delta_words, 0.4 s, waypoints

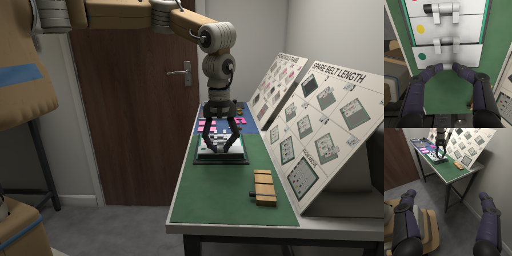R -253 105 191, 60 46 66, 75 -4 -66, 126, tips 0 -74 146, 0 74 147. L 67 303 647, 0 100 0, 99 0 -10, 14, tips 0 15 145, 0 -15 146. Camera 347, -2 34 94, 100 6 0

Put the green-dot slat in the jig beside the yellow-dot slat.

R right 0 tipaway 0 L down 6 near 1 close 13t500478488i500534480
